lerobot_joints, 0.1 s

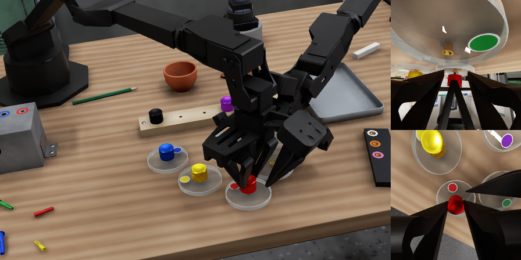R joints 37 55 37 0 88 -1, 527 -124 754, 0 0 -100, -61 80 0, 24. L joints 52 56 56 -6 14 6, 509 -103 742, 52 -63 -57, 77 64 0, 36. Camera 1090 -263 1258, -81 10 -57, 18 98 -9
{"right_j1.pos": 36.7, "right_j2.pos": 55.4, "right_j3.pos": 36.7, "right_j4.pos": -0.2, "right_j5.pos": 87.8, "right_j6.pos": -0.6, "right_grip.pos": 36, "left_j1.pos": 52.3, "left_j2.pos": 55.7, "left_j3.pos": 55.6, "left_j4.pos": -5.5, "left_j5.pos": 13.9, "left_j6.pos": 6.4, "left_grip.pos": 55}

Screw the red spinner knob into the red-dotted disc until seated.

{"right_j1.pos": 36.6, "right_j2.pos": 55.4, "right_j3.pos": 36.7, "right_j4.pos": -0.3, "right_j5.pos": 87.8, "right_j6.pos": 23.3, "right_grip.pos": 28, "left_j1.pos": 52.3, "left_j2.pos": 55.7, "left_j3.pos": 55.6, "left_j4.pos": -5.5, "left_j5.pos": 13.9, "left_j6.pos": 6.4, "left_grip.pos": 55}
